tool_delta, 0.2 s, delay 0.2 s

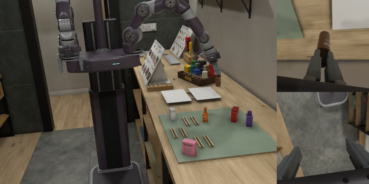R -374 389 1480, 0 100 0, 99 0 13, 94. L 432 514 1666, 35 93 -6, 17 1 99, 14. Base. Camera 705, -2 34 94, 100 7 0

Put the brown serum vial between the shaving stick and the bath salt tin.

R500500500500500500500 L502603487492500481495 B500500500
